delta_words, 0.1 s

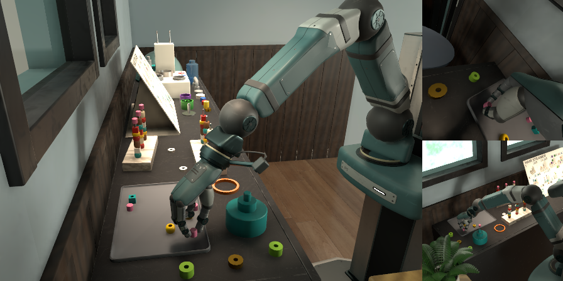R -36 422 548, 0 100 0, -85 0 -52, 2, tips 15 34 124, 16 58 125, 7 44 69. Base. Camera 454, 0 39 92, 100 0 0

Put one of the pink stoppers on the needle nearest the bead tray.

R right 2 up 29 away 23 cw 2 close 2t501511497i502490496m500500498 B500500500
